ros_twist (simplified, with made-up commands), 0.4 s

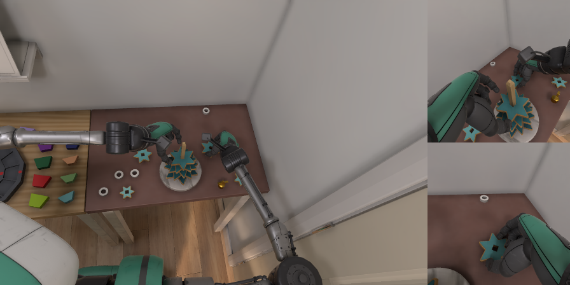R 561 -388 834, 19 37 -91, 89 -45 0, 28, tips 16 15 124, 15 72 125, 6 44 72, -10 40 64, -22 39 58. L 474 -253 959, -15 -40 -91, -94 34 1, 39, tips 15 -10 124, 15 -84 125, 6 -43 68, -10 -41 59, -22 -40 54. Base. Camera 103 -249 1667, 49 -15 -86, -3 -99 15

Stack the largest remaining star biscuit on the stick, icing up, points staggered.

right_twist: {linear: {x: 0.000, y: 0.000, z: 0.000}, angular: {x: 0.00, y: 0.00, z: 0.00}}
right_gripper: {position: 0.012}
right_thumb: {thumb_x: 0.000, thumb_y: 0.011, thumb_z: -0.001}
right_index: {index_x: 0.001, index_y: -0.008, index_z: 0.001}
right_middle: {middle_x: 0.000, middle_y: 0.000, middle_z: -0.007}
right_ring: {ring_x: 0.000, ring_y: 0.000, ring_z: -0.007}
right_little: {little_x: 0.000, little_y: 0.003, little_z: -0.003}
left_twist: {linear: {x: 0.025, y: 0.069, z: 0.018}, angular: {x: 0.00, y: 0.00, z: 0.00}}
left_gripper: {position: 0.039}
left_thumb: {thumb_x: 0.000, thumb_y: 0.000, thumb_z: 0.000}
left_index: {index_x: 0.000, index_y: 0.000, index_z: 0.000}
left_middle: {middle_x: 0.000, middle_y: -0.003, middle_z: 0.010}
left_ring: {ring_x: 0.000, ring_y: 0.005, ring_z: 0.004}
left_little: {little_x: 0.002, little_y: 0.005, little_z: 0.005}
cmd_vel: {linear: {x: 0.000, y: 0.000}, angular: {z: 0.000}}
